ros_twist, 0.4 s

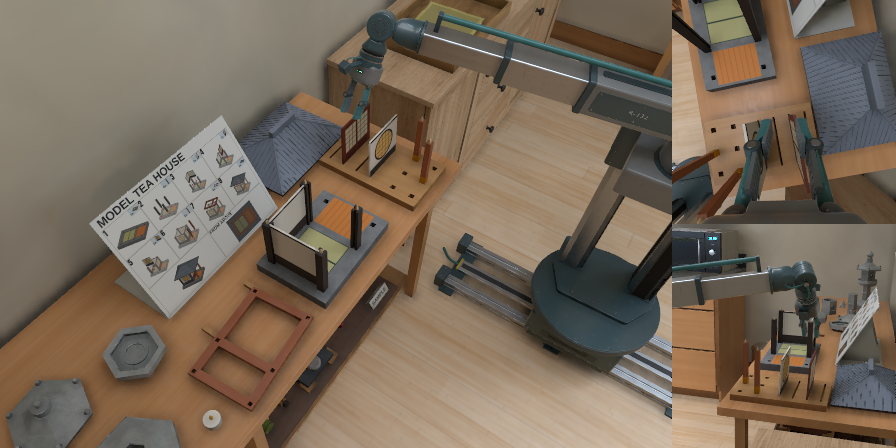R 387 -794 216, 45 -8 -89, -16 -99 0, 30. Base. Camera 1373 -176 1182, -52 -35 -78, -56 83 0

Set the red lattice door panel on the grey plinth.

twist: {linear: {x: -0.082, y: -0.020, z: -0.126}, angular: {x: 0.02, y: 0.00, z: 0.20}}
gripper: {position: 0.030}
cmd_vel: {linear: {x: 0.000, y: 0.000}, angular: {z: 0.000}}
